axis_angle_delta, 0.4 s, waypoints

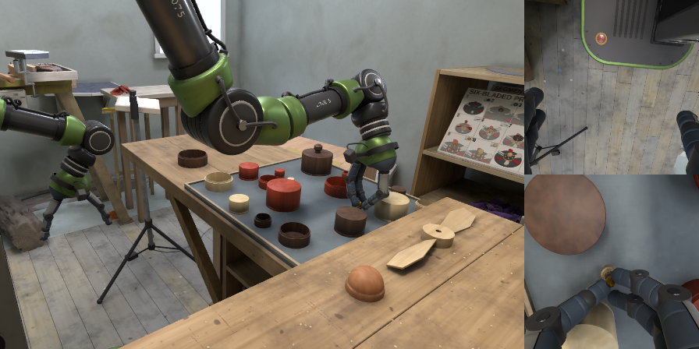R 579 -278 846, -5 8 -100, 4 100 8, 0, tips 0 -10 146, 12 8 147, -12 3 145. L 101 221 699, 0 0 -100, -100 0 0, 126, tips 0 75 145, 12 -74 147, -12 -74 147. Base. Camera -68 -714 1196, 59 72 -37, 78 -62 4

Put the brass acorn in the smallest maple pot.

right position: 0.0 -0.1 -0.6; thumb: 0.0 0.4 -0.1; index: 0.0 -0.7 -0.3; middle: 0.0 0.0 0.0
left position: 0.0 0.0 0.0; index: 0.0 0.0 0.0; middle: 0.0 0.0 0.0
base: 0.0 0.0 0.0
